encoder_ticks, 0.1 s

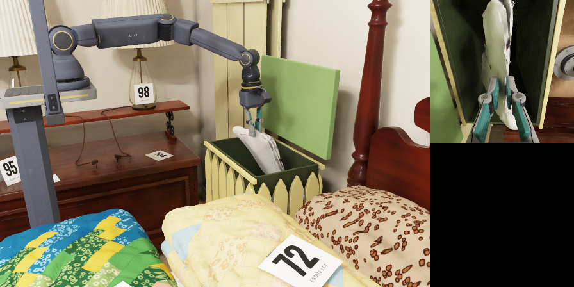R joints -5 84 -66 63 73 66 36, 635 -229 836, 6 -8 -100, -100 0 -6, 11. Camera 55 -1269 1218, 37 87 -33, 92 -40 -2
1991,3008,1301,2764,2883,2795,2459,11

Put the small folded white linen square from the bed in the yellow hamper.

1986,3069,1327,2762,2932,2714,2449,6
